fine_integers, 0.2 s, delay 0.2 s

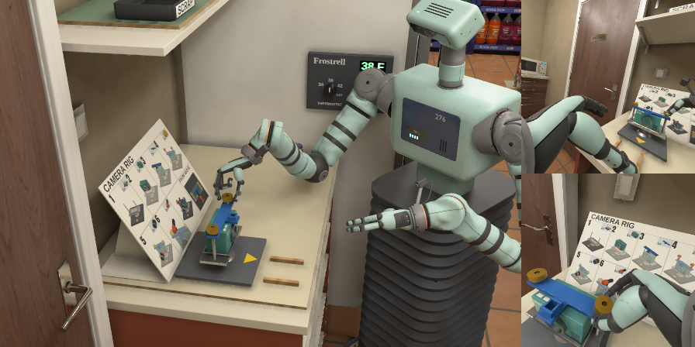R 602 -236 163, 41 36 -84, 66 -75 0, 20, tips 13 16 104, 12 60 105, 6 37 54. L 434 88 183, 26 -86 -45, -95 -16 -25, 81, tips 13 10 103, 18 -89 104, 3 -89 105. Base. Camera 1340 871 952, -54 -70 -48, -79 61 -1
60204,-23630,16337,-26475,-9991,-7887,1976,1316,1614,10448,1242,5952,10508,559,3749,5358,43403,8773,18273,16495,-16250,12599,8060,1267,1027,10333,1784,-8898,10428,341,-8946,10526,0,0,0

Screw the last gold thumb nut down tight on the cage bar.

60158,-23494,16429,-28149,-10638,-4182,2313,1220,1436,10449,1247,6299,10509,559,3696,6049,43374,8806,18286,16490,-16270,12612,8060,1266,1024,10334,1784,-8896,10429,341,-8945,10527,0,-2,0
